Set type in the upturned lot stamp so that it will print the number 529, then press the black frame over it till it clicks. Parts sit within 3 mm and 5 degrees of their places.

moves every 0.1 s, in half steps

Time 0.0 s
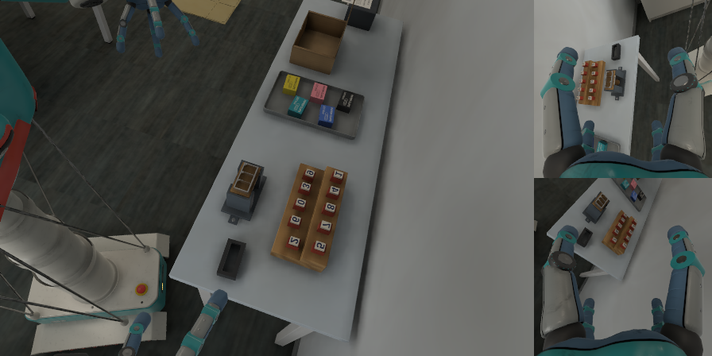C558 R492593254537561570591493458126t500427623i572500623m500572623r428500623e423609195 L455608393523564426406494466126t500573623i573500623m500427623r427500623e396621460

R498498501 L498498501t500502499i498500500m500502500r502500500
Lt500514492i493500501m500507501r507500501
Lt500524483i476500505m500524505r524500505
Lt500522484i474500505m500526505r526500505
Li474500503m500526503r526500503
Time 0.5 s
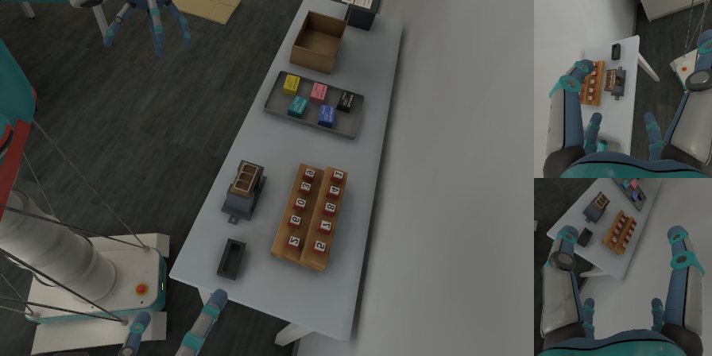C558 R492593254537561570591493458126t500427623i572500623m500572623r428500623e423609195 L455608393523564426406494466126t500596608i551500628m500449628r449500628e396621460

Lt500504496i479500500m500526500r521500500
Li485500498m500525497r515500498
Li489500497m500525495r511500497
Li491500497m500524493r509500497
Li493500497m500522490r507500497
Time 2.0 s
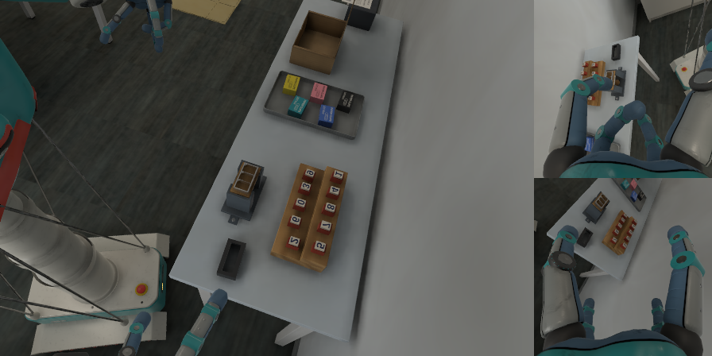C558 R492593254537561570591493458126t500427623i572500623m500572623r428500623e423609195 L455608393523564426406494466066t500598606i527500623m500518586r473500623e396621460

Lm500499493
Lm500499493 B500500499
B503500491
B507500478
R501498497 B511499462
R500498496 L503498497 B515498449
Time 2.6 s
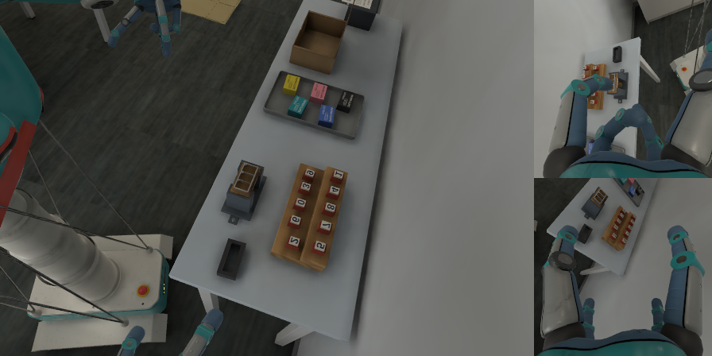C558 R490592248541561568588493453126t500427623i572500623m500572623r428500623e418609192 L461608389518564425404494472067t500598606i527500623m500517579r473500623e407621459

B519497440
B522496435
B523494435
R499498498 B523492440
B522490450
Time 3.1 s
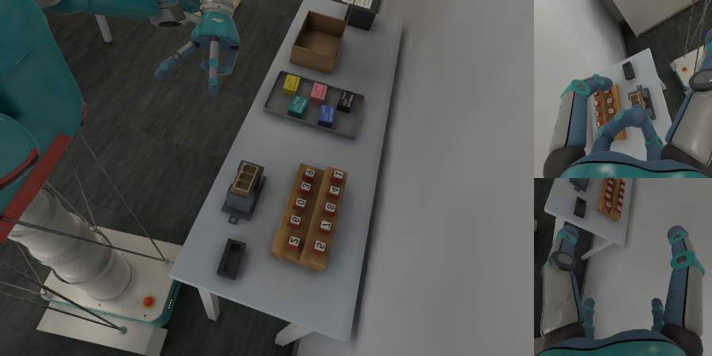C558 R477592221557561555573493432126t500427623i572500623m500572623r428500623e390609186 L485608365499564423400494497067t500598606i527500623m500517579r473500623e455621445

B519489459
R501498502 B516487467
B513485479
L498498501 B508484493
R502498504 L497498503 B503483504
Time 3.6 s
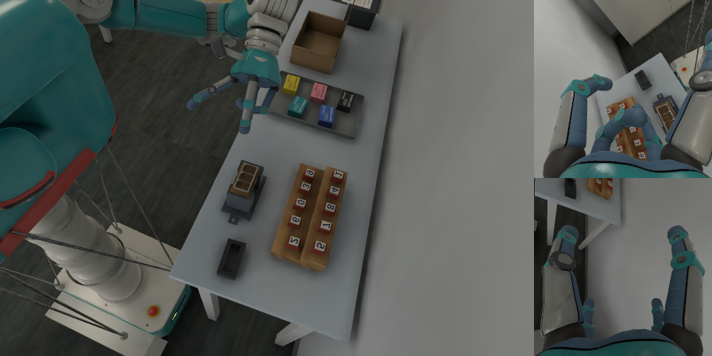C558 R466593203566561544559494419126t500427623i572500623m500572623r428500623e376609185 L501608343484564425402494516067t500598606i527500623m500517579r473500623e482621431

hold
hold
hold
R499498498
hold
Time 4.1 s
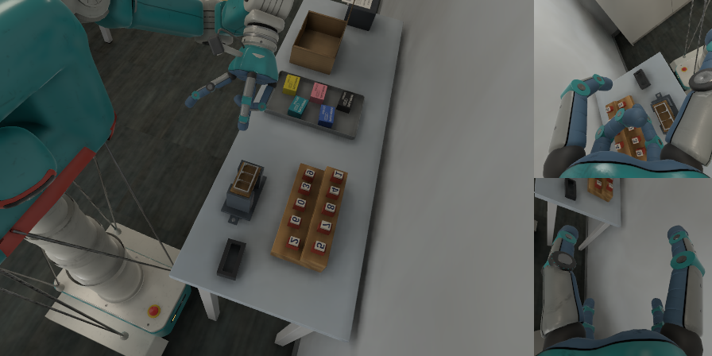C558 R467593205566561545560493420126t500427623i572500623m500572623r428500623e378609185 L500608345485564424401494515067t500598606i527500623m500517579r473500623e480621432

hold
L501510493510488507500 B500500500
L505526487518472516500
L509542481526454523500
L514552478531440525500
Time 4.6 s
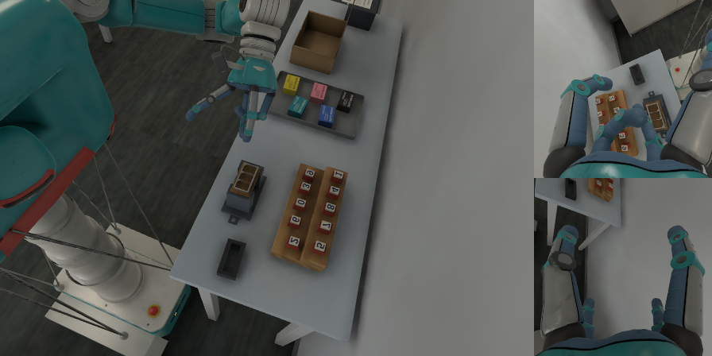C558 R467593205566561544560493420126t500427623i572500623m500572623r428500623e378609185 L501614342492572431402483493067t500598606i527500623m500517579r473500623e481619432

L517556479531432525500
L517556485528426522500
L518554496522422519500e511508475
L520550506516418515500e502518477
L524548513509416509500e495524485
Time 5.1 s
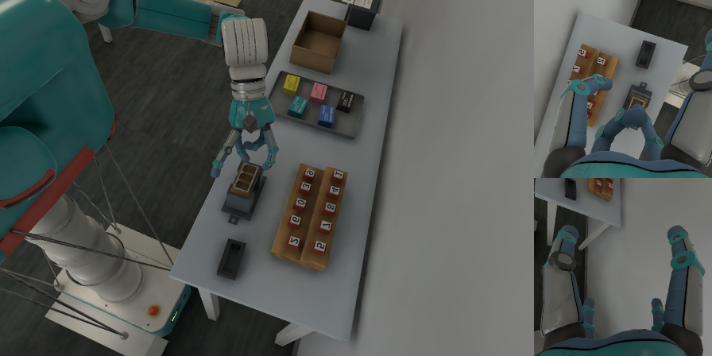C558 R467593205566561544560493420126t500427623i572500623m500572623r428500623e378609185 L508630340518587454435475428067t500598606i527500623m500517579r473500623e485619426

L524544520503414503500e490530487
L523538525495412498500
L522532527487414495500
L520526528479420492500e478522510
L517522527476428491500e482508519
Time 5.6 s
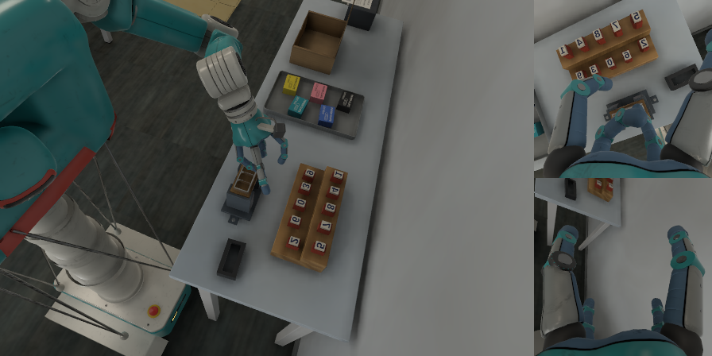C558 R467593205566561545560493420126t500427623i572500623m500572623r428500623e378609185 L515641347548584475506468405067t500598606i527500623m500517579r473500623e480627425

L513514523479446492500e486502517
L509508515483464492500e487506510
L504502509491482495500
hold
hold
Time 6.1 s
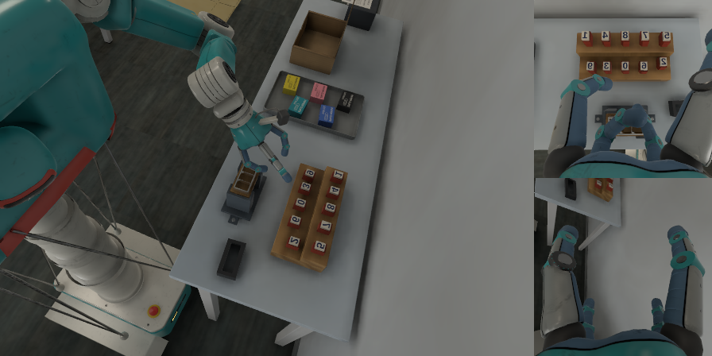C558 R467593205566561545560493420126t500427623i572500623m500572623r428500623e378609185 L518643351558579481531456416067t500598606i527500623m500517579r473500623e478628428

hold
L504510480495490504500e512502479
L509524458489480510500e524502458
L513536439484468514500e535502437
L517544424482458517500e540498424
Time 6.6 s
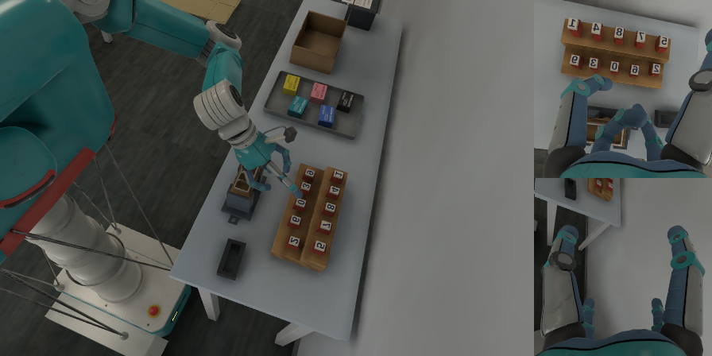C558 R467593205566561544560493420126t500427623i572500623m500572623r428500623e378609185 L520650341555582484550453427067t500598606i527500623m500517579r473500623e483628420

L519548416480454518500e540492415
L519548416480454518500e534490416
L517546422481456516500e526492419
L515540429482458513500e521490426
L513530448487468510500e516488444
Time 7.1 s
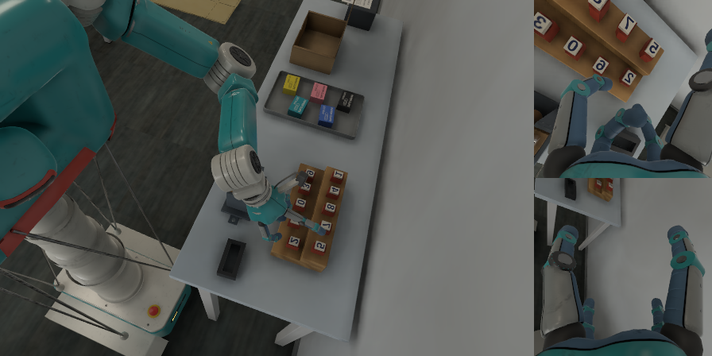C558 R467593205566561544560493420126t500427623i572500623m500572623r428500623e378609185 L525663320548588492580453463067t500598606i527500623m500517579r473500623e491626397

L508520465492478506500e511488462
L503508483495490503500e505492482
hold
L498498501500500500500
hold
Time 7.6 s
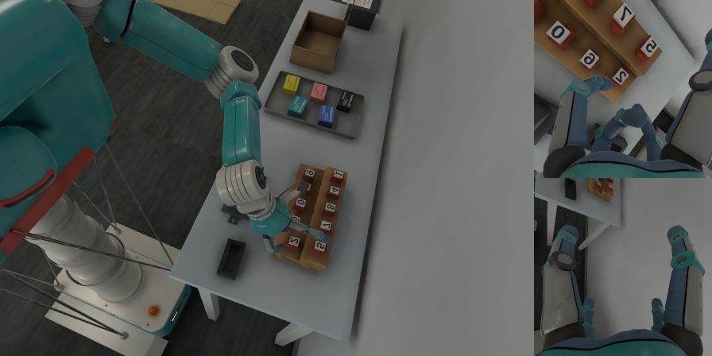C558 R467593205566561544560493420126t500427623i572500623m500572623r428500623e378609185 L526665316546588493584454470067t500598606i527500623m500517579r473500623e493624392

L498500501498500501500
L508512503494500501500
L515526504492500502500
L521538501492498502500
L523544498492498502500
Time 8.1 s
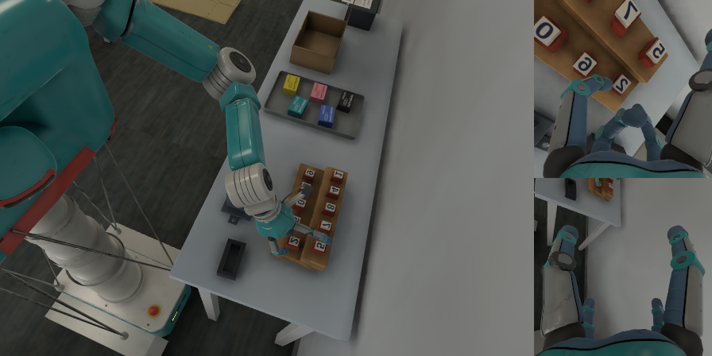C558 R467593205566561544560493420126t500427623i572500623m500572623r428500623e378609185 L530672316545588488584453474067t500598606i527500623m500517579r473500623e491626393

L519538498
L513526499
L505512497
hold
hold
hold
